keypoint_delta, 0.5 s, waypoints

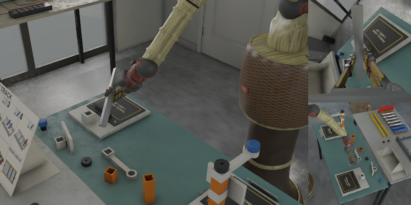R -173 861 1377, -55 71 44, 83 52 20, 24. Base. Camera 1050, 1 55 84, 100 -1 0

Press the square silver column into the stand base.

R437511490496429554453390562 B500500500
